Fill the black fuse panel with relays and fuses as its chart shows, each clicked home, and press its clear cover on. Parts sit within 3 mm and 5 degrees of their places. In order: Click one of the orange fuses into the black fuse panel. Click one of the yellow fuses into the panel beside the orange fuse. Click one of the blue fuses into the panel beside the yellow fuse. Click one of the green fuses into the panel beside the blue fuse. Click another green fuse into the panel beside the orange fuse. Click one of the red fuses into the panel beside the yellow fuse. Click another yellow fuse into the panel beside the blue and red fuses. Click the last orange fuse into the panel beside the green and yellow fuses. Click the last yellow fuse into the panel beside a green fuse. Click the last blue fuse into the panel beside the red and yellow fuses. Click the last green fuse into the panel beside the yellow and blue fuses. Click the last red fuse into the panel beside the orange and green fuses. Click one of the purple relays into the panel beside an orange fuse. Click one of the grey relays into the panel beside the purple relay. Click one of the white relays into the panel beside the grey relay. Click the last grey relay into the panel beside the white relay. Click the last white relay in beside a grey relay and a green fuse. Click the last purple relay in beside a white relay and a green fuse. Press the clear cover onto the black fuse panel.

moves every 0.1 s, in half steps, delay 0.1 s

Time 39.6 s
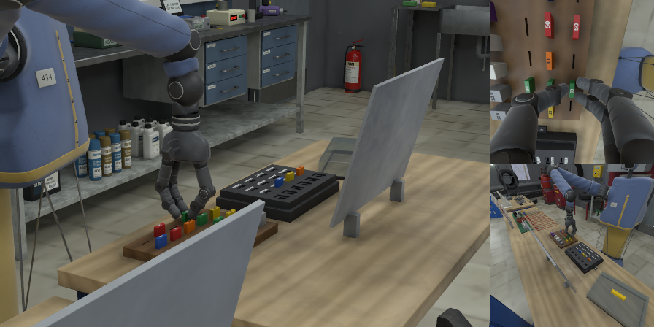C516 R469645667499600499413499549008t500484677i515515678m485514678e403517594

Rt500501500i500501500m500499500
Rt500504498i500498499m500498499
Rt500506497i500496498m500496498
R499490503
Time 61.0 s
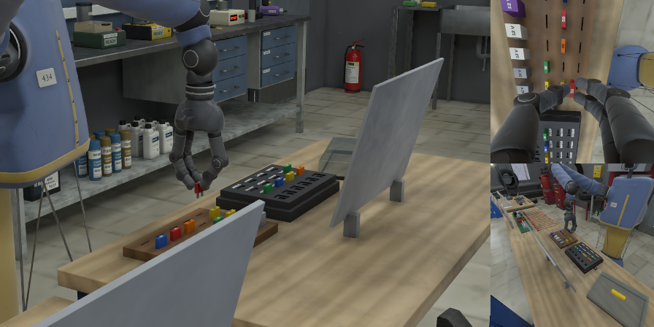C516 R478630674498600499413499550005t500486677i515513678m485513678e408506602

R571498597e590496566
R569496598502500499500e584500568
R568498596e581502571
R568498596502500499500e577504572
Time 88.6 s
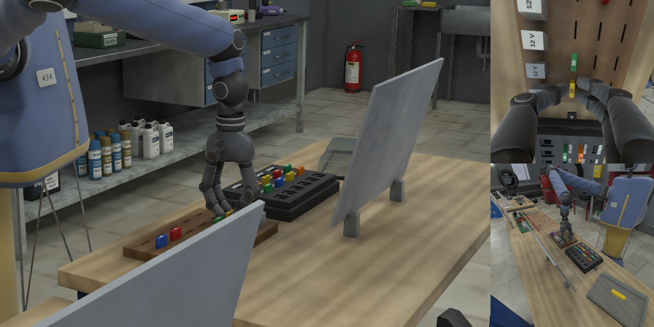C516 R493645669499600500413500550011t500483676i515516678m485516678e418518602

Rt500501499i500498499m500499499
Rt500504498i500497498m500497498
Rt500506497i500495497m500496498
R499490503
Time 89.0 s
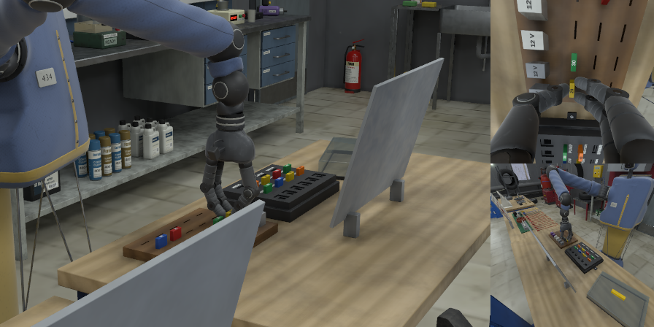C516 R493645669499600500413500550006t500485677i515513678m485514678e418518602

R499474503e495486504
R501452508i500496499
R504430520
R513430546
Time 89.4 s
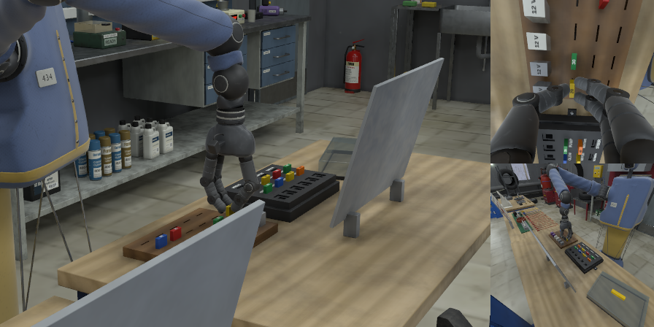C516 R493640669500600500413500550005t500485676i515513678m485513678e417515603

R524454583e550470551
R536478608499500503500e574476567
R539492616e582490573
R537496616501500502500e579500571
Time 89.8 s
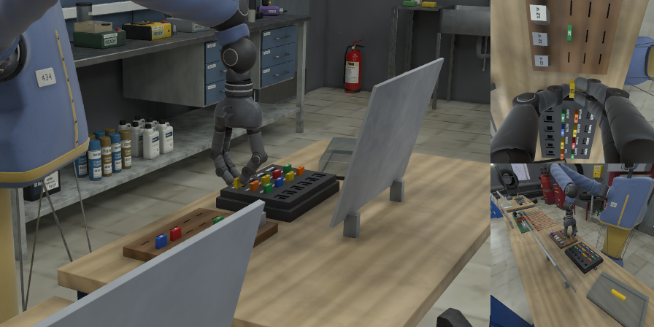C516 R498630684499600499413500550005t500485676i515513678m485513678e426508613

R534498615503500501500e576502573
R536498614503500501500e570500574
R537498616503500501500e569504579
R537498616e566508582
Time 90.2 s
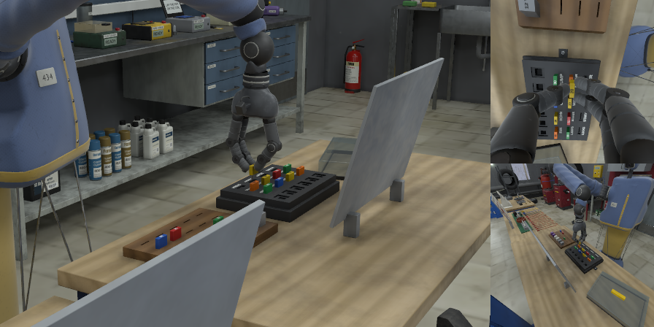C516 R507630709498600500413498550005t500485676i515513678m485513678e443506631

R537496616502500499500e562510583
R535498609e555510579
R531504597e549514575
R522510577e540516559
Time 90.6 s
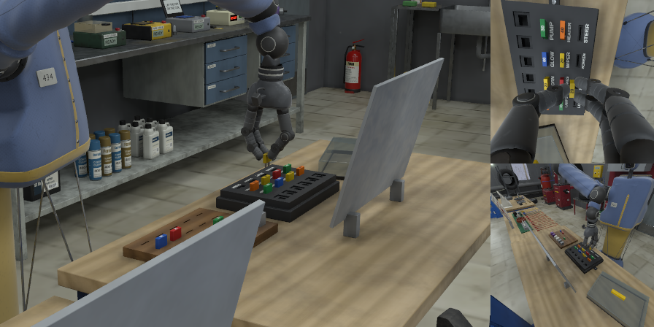C516 R515630734497600500413497550005t500485676i515513678m485513678e457507650

R514514550
R508514527
R502514514
R500510506
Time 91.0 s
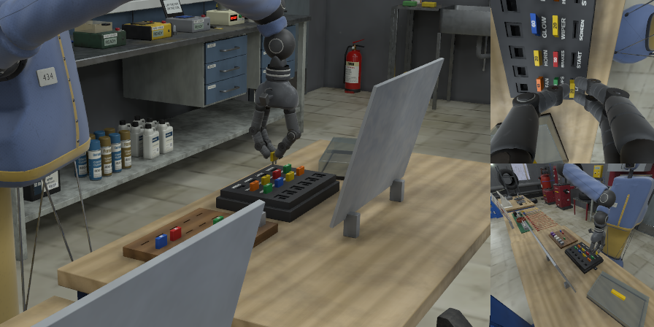C516 R519634746497600500413497550005t500485676i515513678m485513678e463510660

R499506504
R499502504
R499500503
R499500503
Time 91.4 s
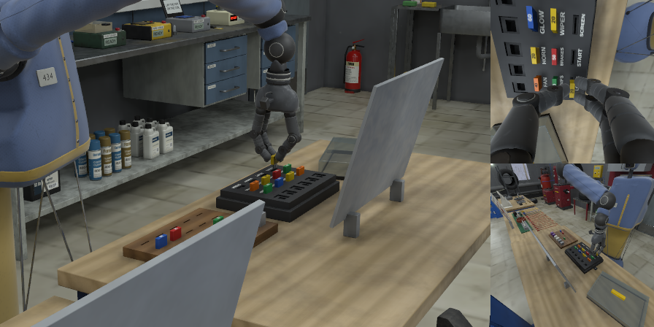C516 R519635747497600501413497550005t500485676i515513678m485513678e464511661

hold
hold
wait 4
R498502501501500502500
R496506501503500503500
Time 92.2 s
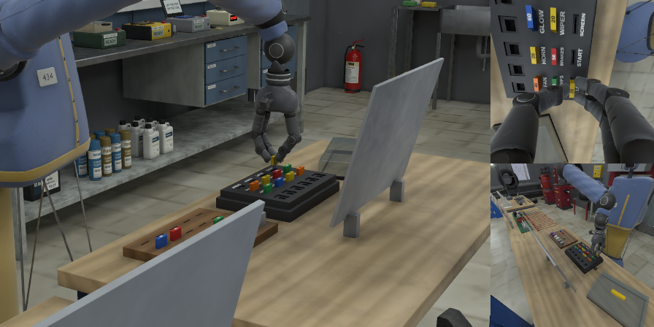C516 R519636747497600501413497550005t500485676i515513678m485513678e464511660

R499508503
R499506503
R499504503
R497504503
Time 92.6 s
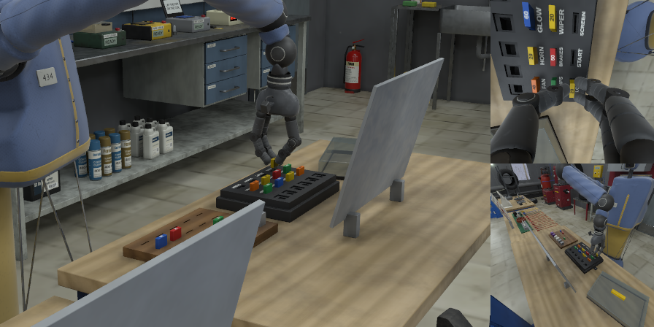C516 R519638747496600502413495550005t500485676i515513678m485513678e465513660

R499504503
hold
hold
R499500503
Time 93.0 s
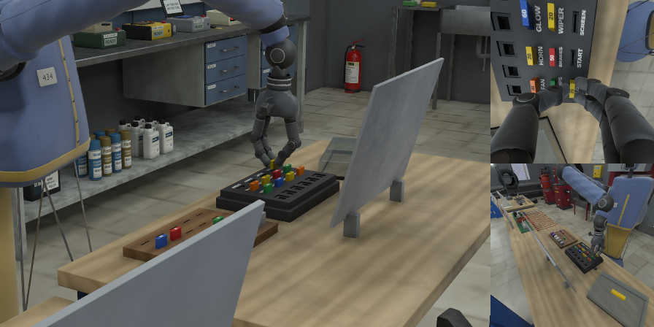C516 R519639747496600502413495550005t500486676i515513678m485513678e465514660

hold
hold
R499504503t500512496i500490496m500491497
R499508503t500521490i500483492m500483493
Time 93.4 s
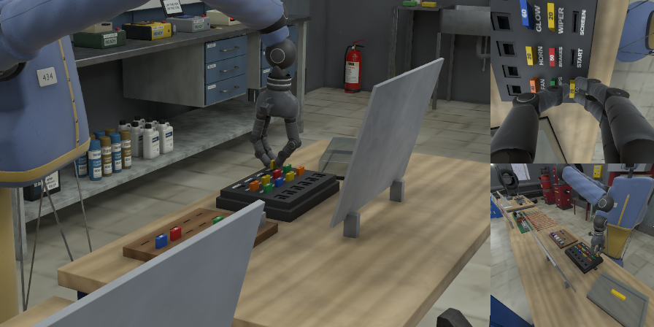C516 R519639747496600502413495550005t500486676i515513678m485513678e465514660

R498512501t500527486i500477489m500478490
R498516501
R498516501m500478490
R498516501
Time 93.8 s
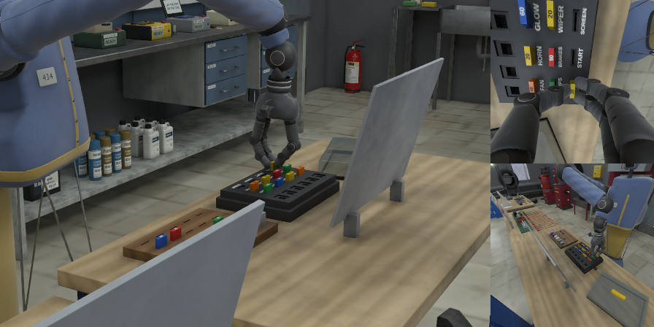C516 R519640747496600502413495550002t500488675i515512678m485512678e465515659

R498516501
R499508503
R498502501
R498496501
hold
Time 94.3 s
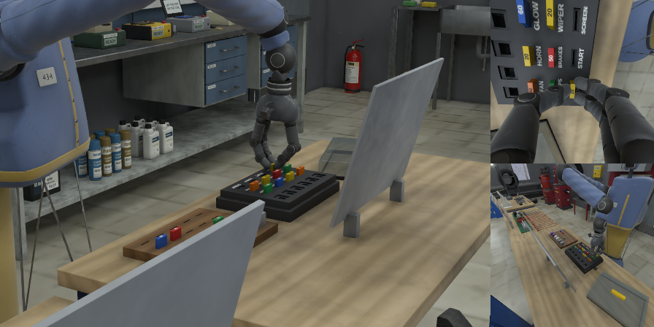C516 R519641747496600502413495550002t500487675i515512678m485512678e466516659

hold
R497496503t500513494i500488495m500489495
Rt500501500i500499500m500499500
Rt500499500i500501500m500501500
Rt500498500i500503500m500503500
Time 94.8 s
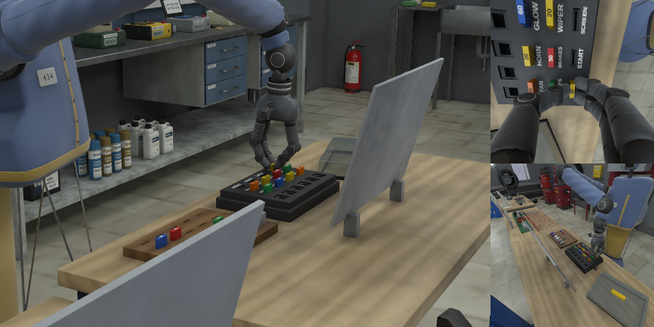C516 R519641747496600502413495550004t500486676i515513678m485513678e466516659

hold
hold
Rt500500499
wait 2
R497498503
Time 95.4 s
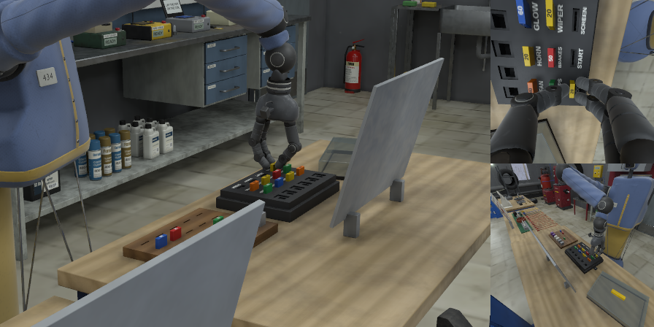C516 R519641747496600502413495550009t500484675i515515678m485516678e466515659

R497488503
R496474501e492484501
R488466483
R472468450i500501500
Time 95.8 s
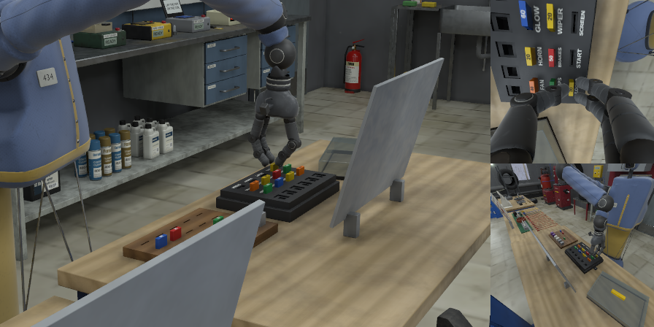C516 R519638746496600502413495550010t500484675i515516678m485516678e465514659

R456480422t500499501m500501500
R451490404i500501500e447494412
R446496397t500498501e439494408
R444498398e438498411
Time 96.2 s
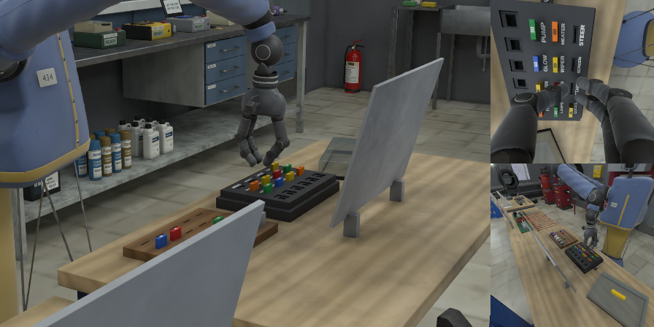C516 R509634728496600503413496550011t500483676i515516678m485516678e455510644

R444498398498500501500e435502414
R445498398e430504417
R445498398497500499500e426506419
R446496397e423508422
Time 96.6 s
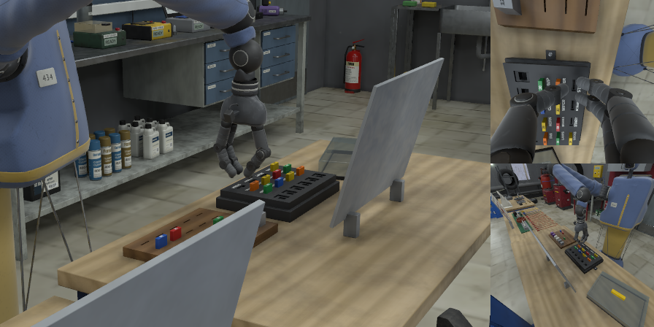C516 R497634705497600502413496550012t500482676i515517678m485517678e439510624

R446496397e418508425
R444500398496500499500e414510427
R444498398e411514430
R444498398e407518433
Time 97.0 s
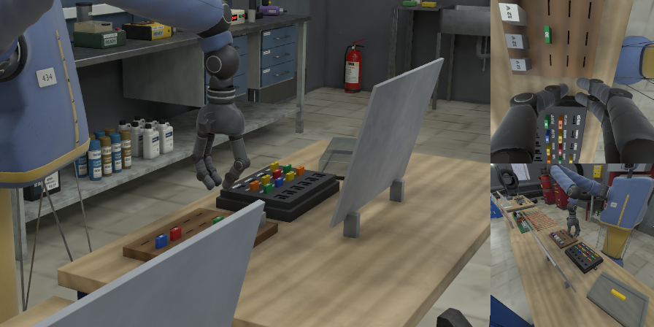C516 R486634682498600501413498550012t500482676i515517678m485517678e420511607

R446496396497500499500e402522435
R446496396e401526439
R446496397e400530444
R446498397496500501500e402534449
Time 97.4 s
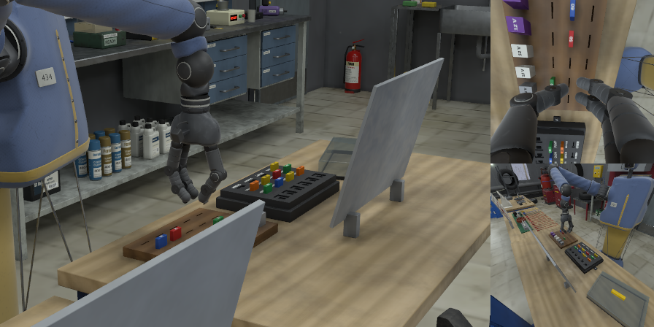C516 R474634658499600501413499550012t500482676i515517678m485517678e398515592

R446500397e401538454
R446504397e398540457
R454516414
R470532446
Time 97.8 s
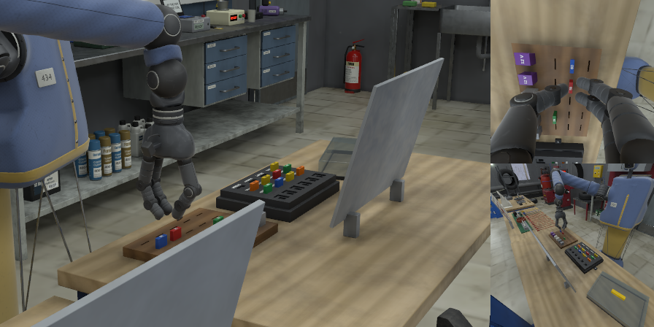C516 R462635636500600501413499550012t500482676i515517678m485517678e375524582

R488540475
R498532492
R498520501497500499500
R497512503
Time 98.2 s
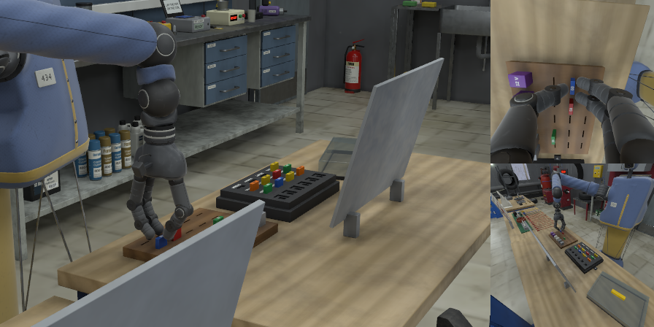C516 R460643630499600500413499550012t500482676i515517678m485517678e370530579

R497506503
R499502503
R501500502
hold
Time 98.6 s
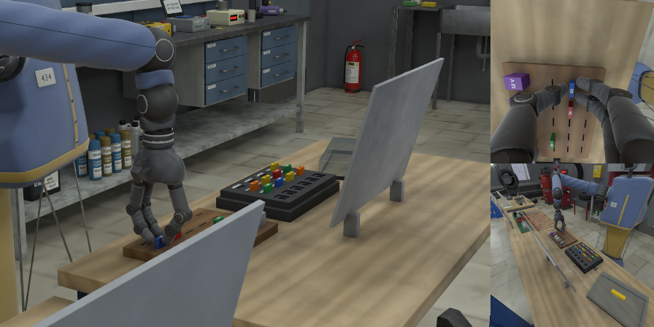C516 R459645630499600499413500550012t500482676i515517678m485517678e370531578

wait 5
Rt500504500i500495500m500495500
hold
Rt500504500i500495500m500495500
Rt500501500i500499500m500499500
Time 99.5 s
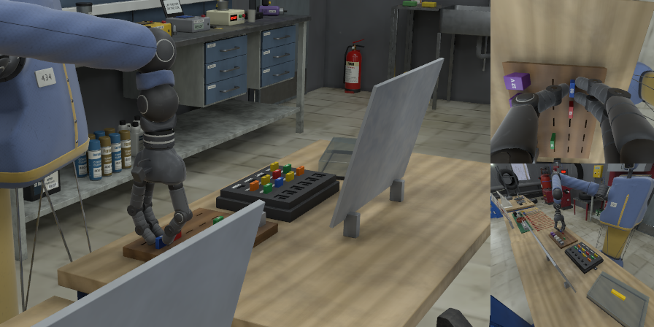C516 R460645630499600499413500550007t500484676i515514678m485514678e370531578

Rt500503499i500497499m500498499
Rt500506497i500496498m500496498
R499490503
R499474503t500506498i500495498m500495498e492492501
R501450510e493480504
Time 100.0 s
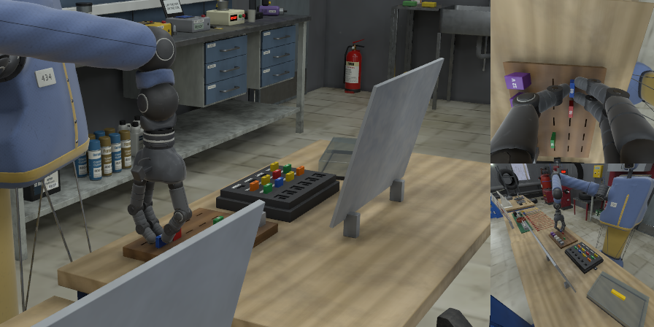C516 R460644630499600499413500550005t500485676i515513678m485513678e370531578

R507426523e504466511
R523430552e532456521
R542456587e574452533
R553482609501500502500e601458541
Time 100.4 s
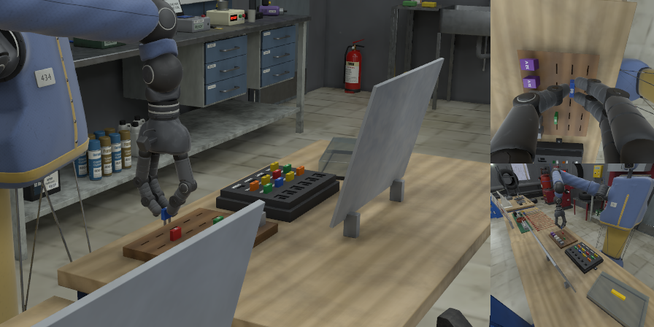C516 R463631638500600499413500550005t500485676i515513678m485513678e372523581

R557494614e607464546
R555498613503500501500e604470551
R555496613e604476557
R555496615e600482558
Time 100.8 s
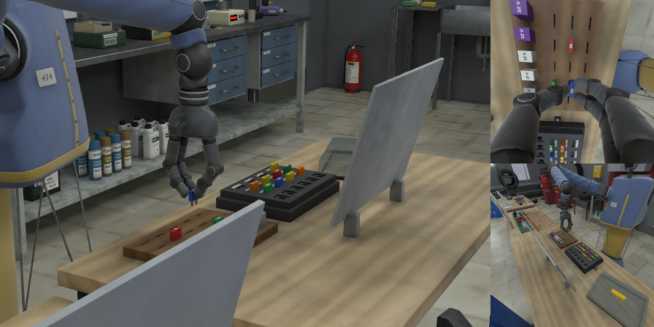C516 R476630662498600499413499550005t500485676i515513678m485513678e396513593

R555498615503500501500e600486563
R556498616e597488566
R555498615e593494569
R555496615502500499500e590498572
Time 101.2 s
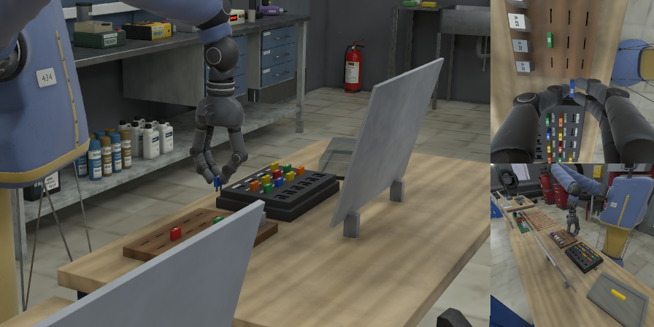C516 R488630687497600499413498550005t500485676i515513678m485513678e419508608

R555498615504500501500e585502576
R557498614e582502579
R557498614e579504584
R554498611e573506584
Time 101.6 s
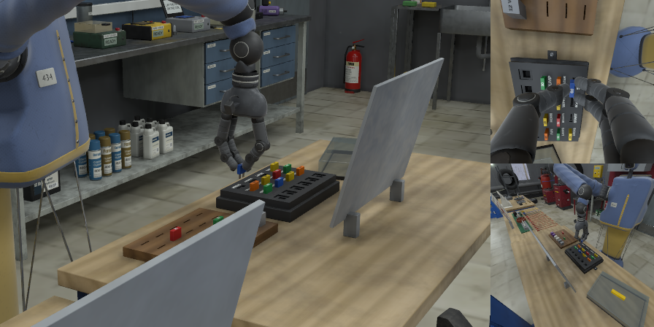C516 R501630711496600500413497550005t500485676i515513678m485513678e439506627

R550502604e565512580
R539506584e553514567
R526512557
R515516533
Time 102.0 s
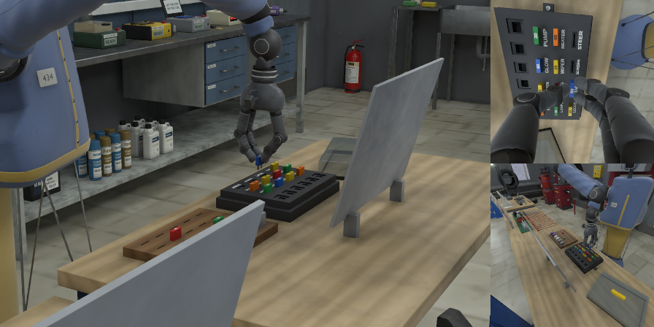C516 R511632731496600500413496550005t500485676i515513678m485513678e453507645

R505516517
R503510510
R502506506
R499504503
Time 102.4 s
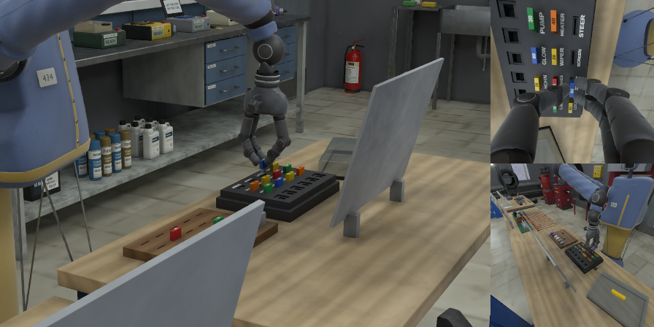C516 R512635734497600501413497550005t500485676i515513678m485513678e457510649

R499502503
R499500503
hold
hold
hold
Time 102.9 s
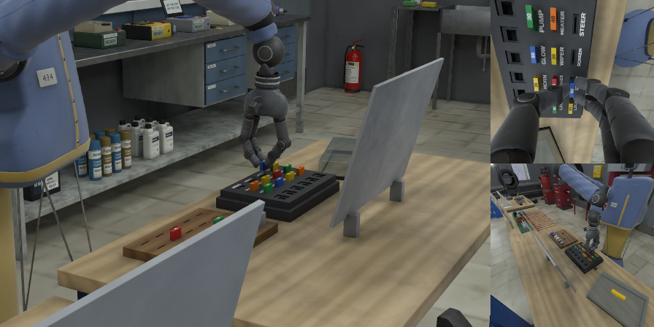C516 R512636735497600501413497550005t500485676i515513678m485513678e458510649

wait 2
R497502503497500499500
R497504503497500497500
R497506503
R499506503
